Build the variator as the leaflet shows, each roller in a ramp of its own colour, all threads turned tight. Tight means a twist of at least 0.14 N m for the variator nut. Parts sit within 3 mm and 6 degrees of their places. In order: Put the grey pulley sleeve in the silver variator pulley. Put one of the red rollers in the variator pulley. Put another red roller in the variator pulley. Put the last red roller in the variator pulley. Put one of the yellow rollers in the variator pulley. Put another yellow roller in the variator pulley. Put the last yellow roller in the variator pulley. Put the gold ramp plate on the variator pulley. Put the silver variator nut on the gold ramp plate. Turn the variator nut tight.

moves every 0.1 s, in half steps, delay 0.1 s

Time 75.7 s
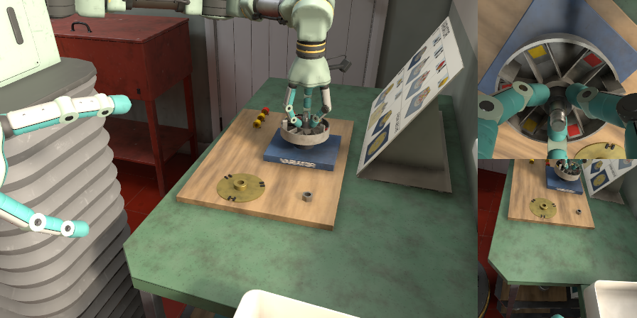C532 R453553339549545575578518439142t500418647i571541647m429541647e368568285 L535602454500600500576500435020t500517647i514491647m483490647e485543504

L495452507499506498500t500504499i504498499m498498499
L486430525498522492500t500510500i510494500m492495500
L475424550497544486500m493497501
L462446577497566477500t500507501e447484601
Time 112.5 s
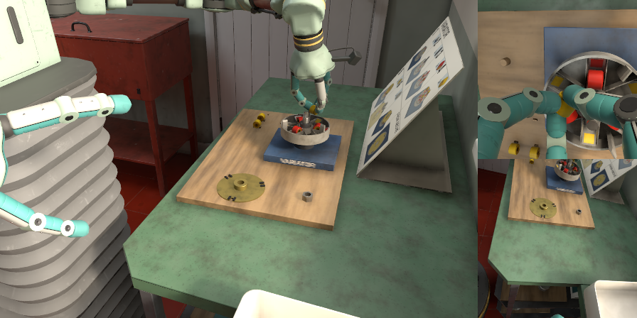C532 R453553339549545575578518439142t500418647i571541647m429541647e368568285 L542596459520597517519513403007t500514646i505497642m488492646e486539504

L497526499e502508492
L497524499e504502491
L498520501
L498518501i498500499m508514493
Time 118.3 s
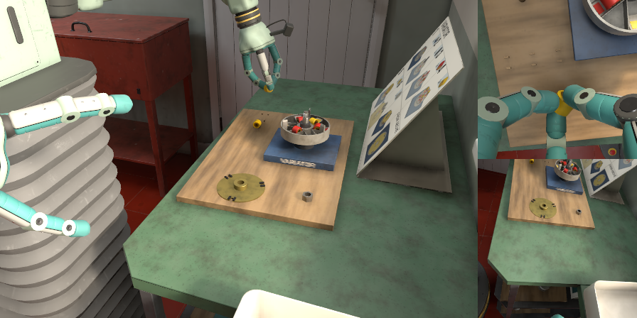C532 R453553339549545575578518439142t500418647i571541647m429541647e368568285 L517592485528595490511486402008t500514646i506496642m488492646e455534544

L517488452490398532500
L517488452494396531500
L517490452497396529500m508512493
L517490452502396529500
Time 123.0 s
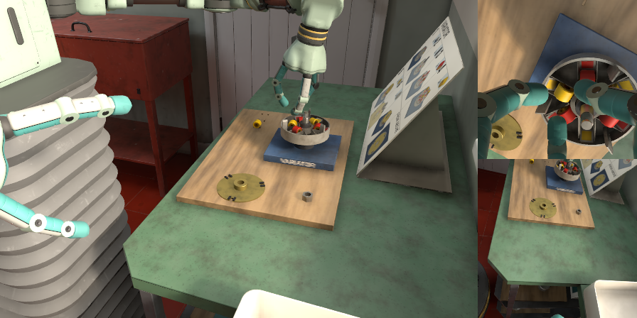C532 R453553339549545575578518439142t500418647i571541647m429541647e368568285 L528593460483598506582510557033t500527647i519490645m478487646e486538504

L480536590483578443500e399540647
L450544588489576440500
L417542578496570441500i501499500
L399540570500564445500
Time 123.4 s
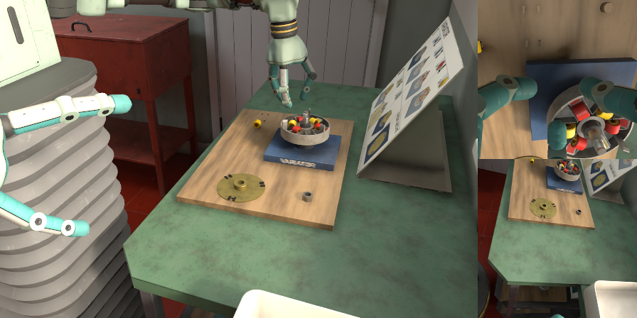C532 R453553339549545575578518439142t500418647i571541647m429541647e368568285 L527598475517598495598484514042t500530646i525486647m475485646e469544530

L397548557503556451500
L408556545504548457500
L436558525505532470500
L467552511502518483500
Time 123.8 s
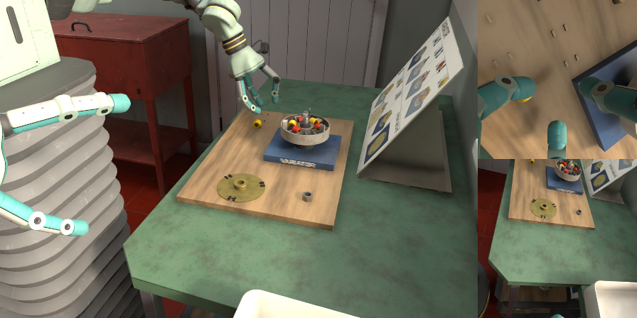C532 R453553339549545575578518439142t500418647i571541647m429541647e368568285 L511606487544589486586454479043t500530646i525485647m475485646e445537550

L490534503501508493500
L498516501
hold
hold
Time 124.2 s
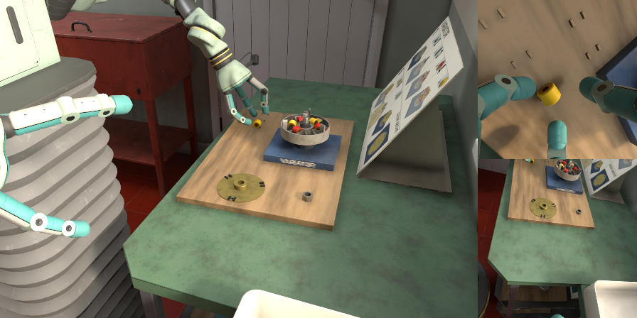C532 R453553339549545575577518439142t500418647i571541647m429541647e368568285 L507614488549585483580448472043t500530646i525485647m475485646e442536552

hold
hold
hold
L505510497t500492500i493504500m506504500
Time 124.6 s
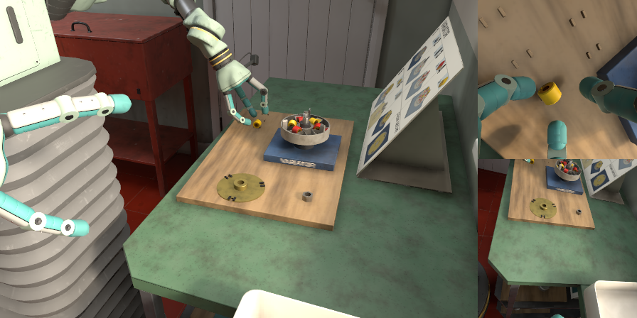C532 R453553339549545575578518439142t500418647i571541647m429541647e368568285 L507614488549585483580448472043t500530646i525485647m475485646e442536552

L512522496t500488500i490506500m509506500
L510522497t500488500i490506500m509506500
Lt500488500i489507500m510506500
Lt500495500i495503500m509505500
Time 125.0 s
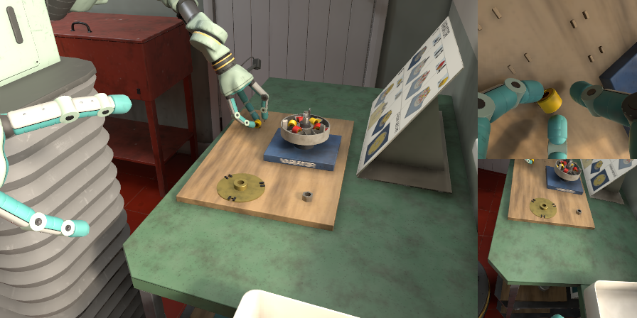C532 R453553339549545575578518439142t500418647i571541647m429541647e368568285 L509617487549585483580448472024t500519647i518490647m482490646e443538551

Lt500495500i495503500m504502500
Lt500499499i496502498m502501498
Lt500496497i491504495m506503496
L499494498t500493496i487507492m511506493
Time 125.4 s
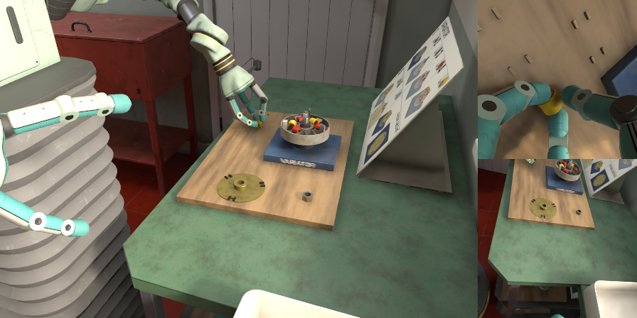C532 R453553339549545575578518439142t500418647i571541647m429541647e368568285 L509617488549585483580448472013t500512646i514493648m486493647e443538551

L499488498t500492496i486507492m514506493
L499468498
L502446495501504502500
L515422474507518505500i486505493
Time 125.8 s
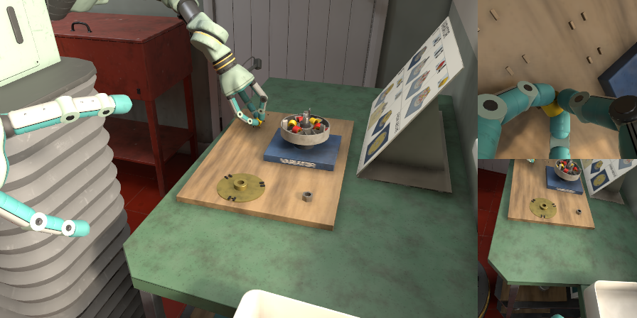C532 R453553339549545575578518439142t500418647i571541647m429541647e368568285 L509615487549585483580448472008t500509644i512496646m486495646e443538551

L534410450515534510500
L551408425521550514500
L560414409522562516500
L564418400520570516500e616520408
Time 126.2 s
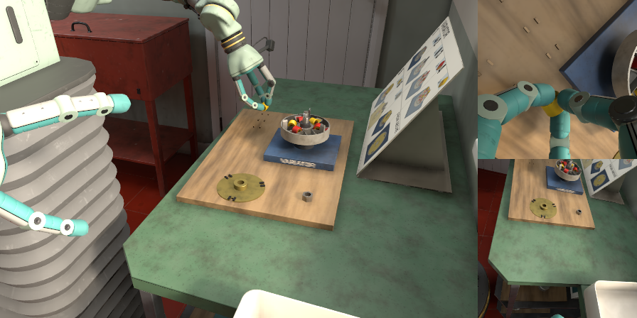C532 R453553339549545575578518439142t500418647i571541647m429541647e368568285 L514601480542589481577454455008t500509644i512496646m486495646e449539547

L566422399517572516500e619496396
L567428396515574515500e615482384
L567446396510576515500m513504493
L564488403507572512500i486504492
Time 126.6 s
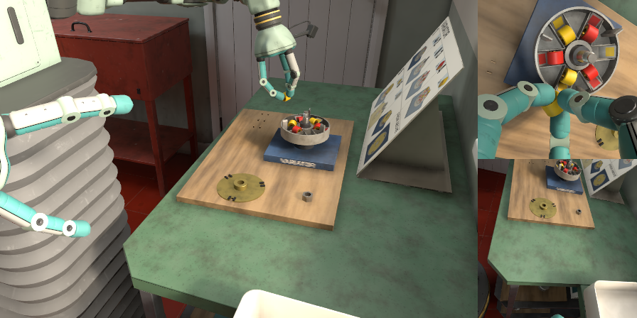C532 R453553339549545575578518439142t500418647i571541647m429541647e368568285 L525589464525594478557467425008t500509644i512496646m486495646e470541530

L555532416503562510500
L535558447503542505500i486504493
L518556474
L503536494500506500500
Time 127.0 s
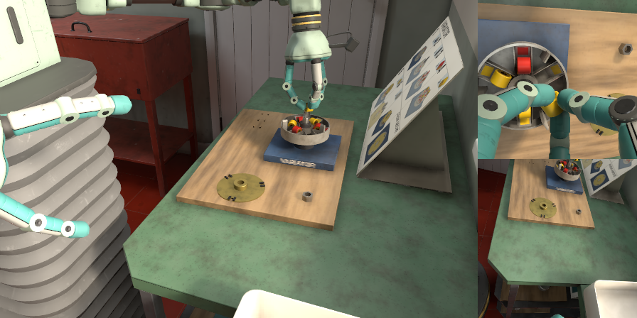C532 R453553339549545575578518439142t500418647i571541647m429541647e368568285 L536591446506597475521474406008t500509644i512495646m486495645e483540510

L498516501
hold
L498498501499500498500
hold
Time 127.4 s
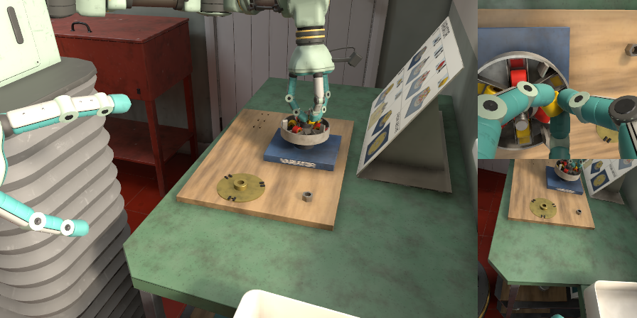C532 R453553339549545575578518439142t500418647i571541647m429541647e368568285 L537596445505597475518474405008t500509644i512495646m486495645e483543509

L498500501m514503494
L497508504
L497520506
L498526508
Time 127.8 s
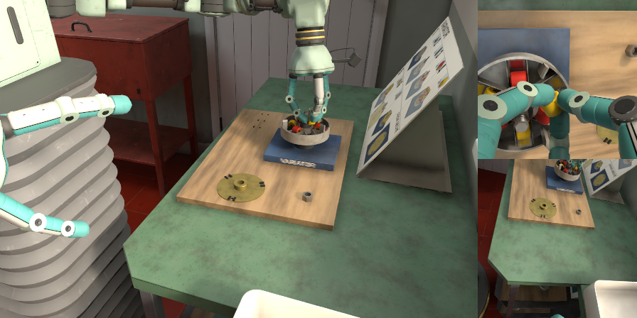C532 R453553339549545575578518439142t500418647i571541647m429541647e368568285 L537596445505597475518474405008t500509644i512495646m486494646e483543509

L498526505m514504493
L499520503
L498516501
L496510502
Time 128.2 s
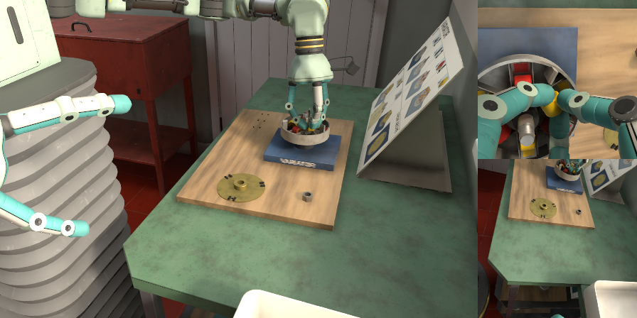C532 R453553339549545575578518439142t500418647i571541647m429541647e368568285 L537601446505597475518474405008t500508644i512495646m486494646e482545509

Li486504492
hold
Lm513503494
Li485503493
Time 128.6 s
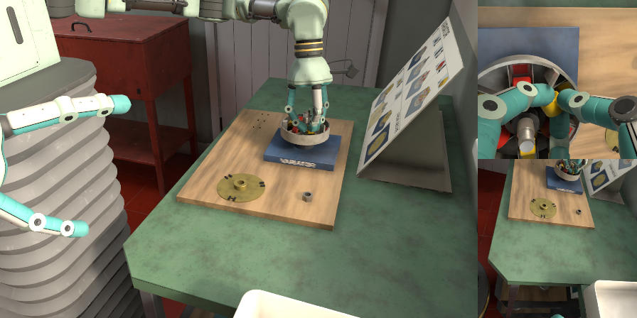C532 R453553339549545575578518439142t500418647i571541647m429541647e368568285 L537602446505597475518474405008t500508644i512495646m486495645e482546509

Lt500497498i489503495m510502496
L498500501t500499500i496501499m504501499
L498498501t500501500i501500500m499500500
Lt500502500i502499500m498499500
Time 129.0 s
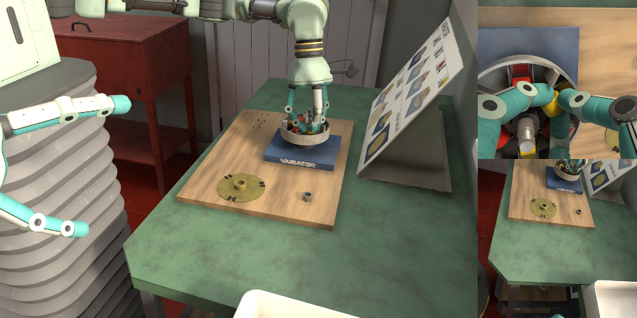C532 R453553339549545575578518439142t500418647i571541647m429541647e368568285 L537602446505597475518474405009t500509644i513495646m486495646e482546509

L498492501t500503500i503498500m497498500
L496472502t500504500i503497500m497497500
L490450498t500515501i511491500m489491500
L464438479506490503500t500522502i516489501m484489501
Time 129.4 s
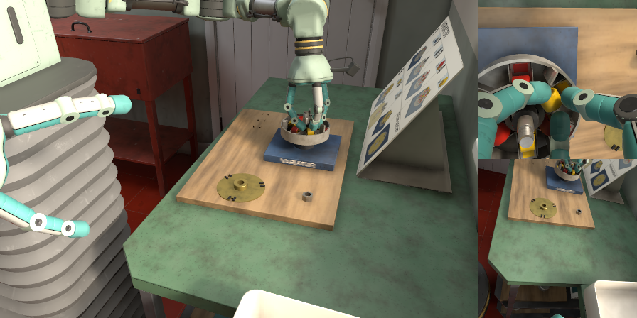C532 R453553339549545575578518439142t500418647i571541647m429541647e368568285 L537600446505597475518474405017t500513645i516493646m482493646e482545509

L435448455511480508500t500519502m488491501
L409484435516472509500t500511501
L395522427517466511500t500505500i504497500
L390546422519464510500
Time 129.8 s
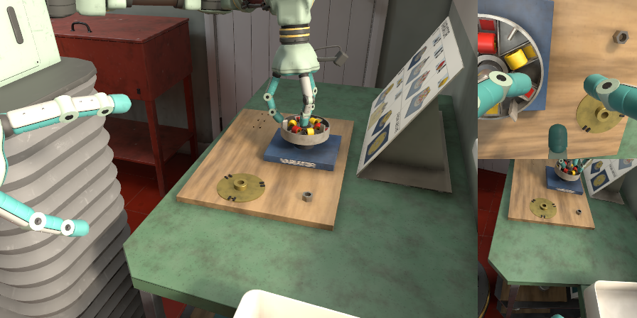C532 R453553339549545575578518439142t500418647i571541647m429541647e368568285 L525594438504598482531482407053t500534647i530483647m470483647e484541508

L390554422519464510500
L392554426520464508500e519542422
L397552430519466506500e516544419
L420552448514474504500e509544432
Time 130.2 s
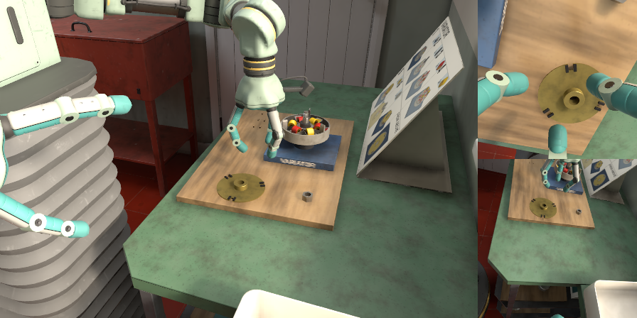C532 R453553339549545575578518439142t500418647i571541647m429541647e368568285 L506603424502600495552495415056t500536646i531482647m469483647e487547497

L451546467508484502500e502536453
L477532487
hold
hold
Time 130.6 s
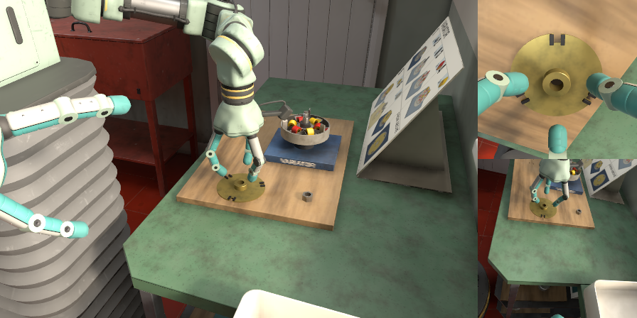C532 R453553339549545575578518439142t500418647i571541647m429541647e368568285 L497611418501600500560500420056t500536646i531482647m469483647e488553488

hold
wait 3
L500498504
L498498505
hold
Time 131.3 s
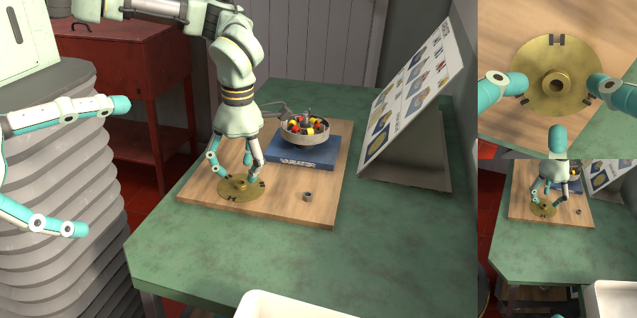C532 R453553339549545575578518439142t500418647i571541647m429541647e368568285 L497611418500600500560500420056t500536646i531482647m469483647e488554488

L497498504
hold
hold
L498514501500502500500t500496500i495503500m505502500
L498530501
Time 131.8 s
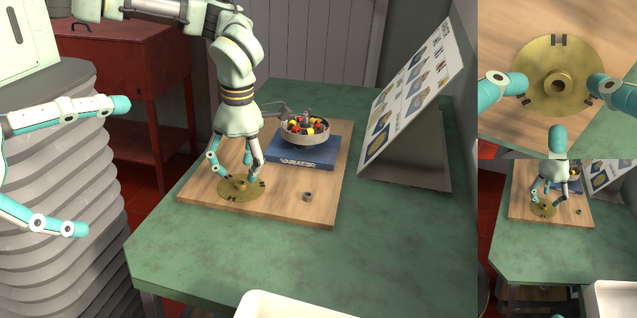C532 R453553339549545575578518439142t500418647i571541647m429541647e368568285 L497611419500600500560500420056t500536646i531482647m469483647e488554488

L498540501501504502500t500496500m505502500
L499536503t500496500i495503500m504503500
L501522502t500496500i495503500m504503500
L499510503t500496500i495503500m504503500
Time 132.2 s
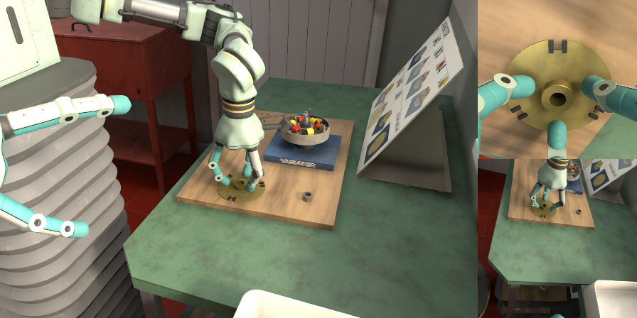C532 R453553339549545575578518439142t500418647i571541647m429541647e368568285 L497618419499600501558501419043t500530646i525486647m475485647e487557488

Lt500496500i495503500m504503500
Lt500496500i495503500m505502500
Lt500496500i495503500m505502500
Lt500496500i495503500m505502500
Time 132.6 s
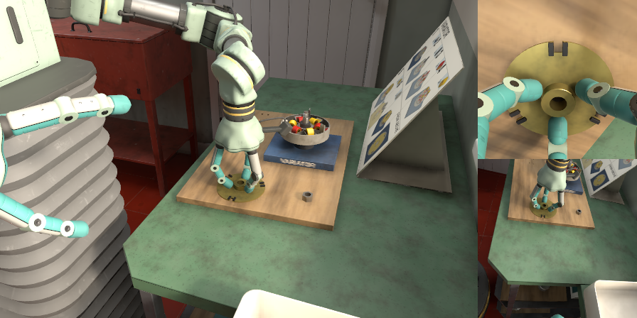C532 R453553339549545575578518439142t500418647i571541647m429541647e368568285 L497619419500600500558501419031t500525646i520489647m480488647e487558488

Lt500496501i495503500m502501500
Lt500496500i499500499m500500499
Lt500497499i493503497m506504497
Lt500490495i484509492m517510492
Lt500486493i479512488m522513488
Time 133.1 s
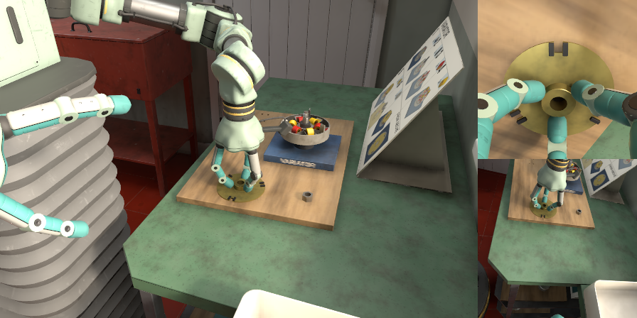C532 R453553339549545575578518439142t500418647i571541647m429541647e368568285 L497619419500600500558501419027t500522647i518490647m481489647e487558488

hold
L498494501m519511489
L498486501i481511489
L498468501
L503446505499502498500t500486493m519512489
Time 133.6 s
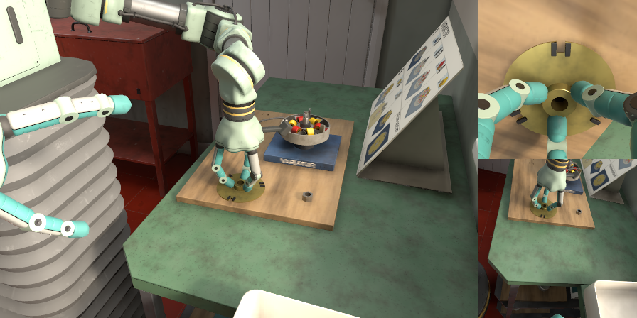C532 R453553339549545575578518439142t500418647i571541647m429541647e368568285 L497619419500600500558501419024t500521646i516491646m483490646e487558488

L518420520499514498500
L536402537500528500500t500485492i480511488m520513488
L557398556500542500500t500483492i477512486m523514486
L568406568500552500500t500481491i475514484m525515484
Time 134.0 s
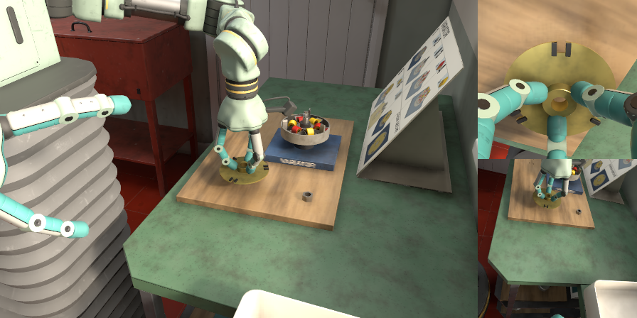C532 R453553339549545575578518439142t500418647i571541647m429541647e368568285 L500607421500600500552500415024t500521646i516491646m483490646e488549491

L577414577500558500500t500480490i474514483m526516483
L582422581500560500500
L588432584500564500500
L589444586500566500500
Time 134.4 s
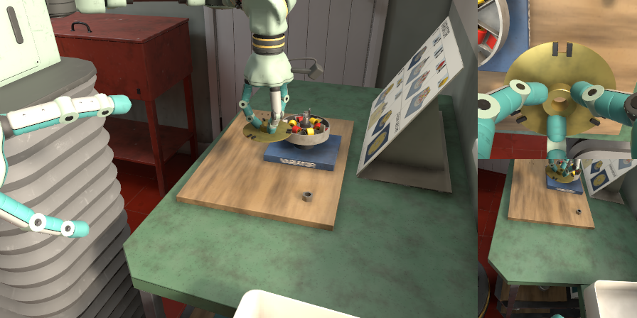C532 R453553339549545575578518439142t500418647i571541647m429541647e368568285 L514591434500600500520500402023t500521646i515491646m483489646e488534499

L592466587499568498500
L586490584499564498500
L563518562501548497500
L535532536501530497500e503520496
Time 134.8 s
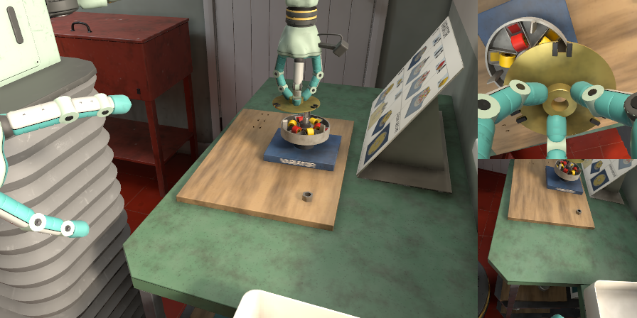C532 R453553339549545575578518439142t500418647i571541647m429541647e368568285 L528585448500600500485500401023t500521646i515491646m483489646e486527504

L512528514
hold
L498500501i475515483m525517483
hold
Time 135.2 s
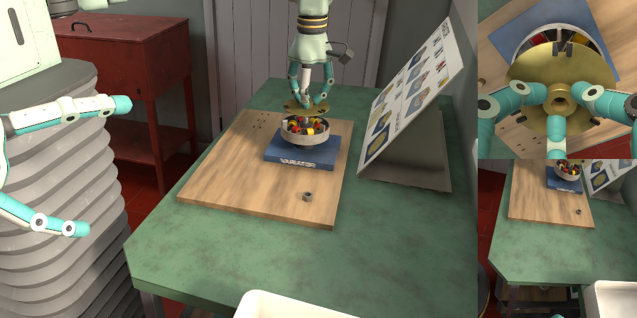C532 R453553339548545575578518439142t500418647i571541647m429541647e368568285 L535590454500600500467500406023t500521646i515491646m484489646e486529505

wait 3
L496496500
hold
L496496500
hold
Lm524518483
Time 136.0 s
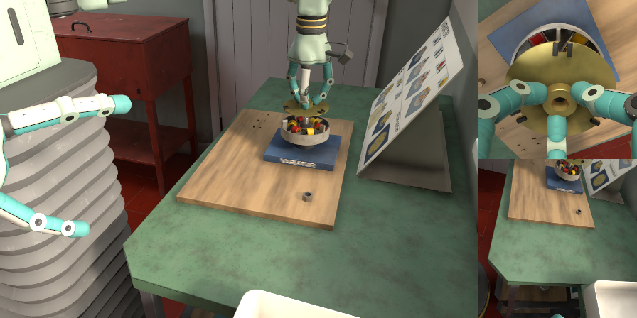C532 R453553339549545575578518439142t500418647i571541647m429541647e368568285 L535590454501600500467500406023t500521646i515491646m483490646e486529505

hold
hold
L500504500501498502500
L501510502502496504500i476515484
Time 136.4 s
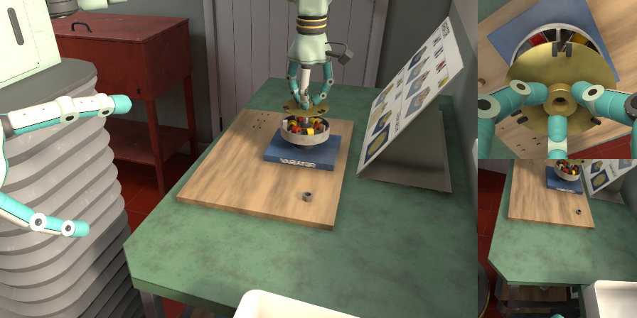C532 R453553339549545575578518439142t500418647i571541647m429541647e368568285 L535590454501600500467500406023t500521646i515491646m483490646e486529505

L501516502502496504500
L499516503
L498514501500498500500
L497512499500496500500
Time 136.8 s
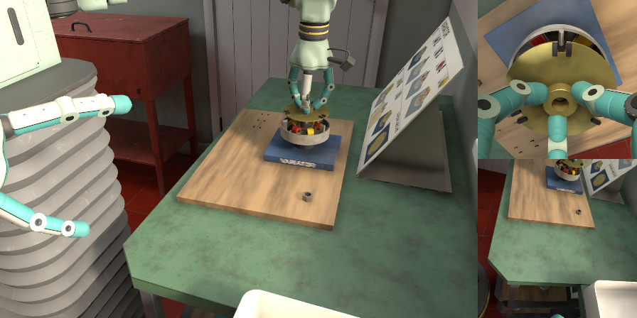C532 R453553339549545575578518439142t500418647i571541647m429541647e368568285 L535593454499600501469501405023t500521646i515492646m483490646e486531503

L497506499
hold
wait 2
L496500502499502498500
L496504502498504496500
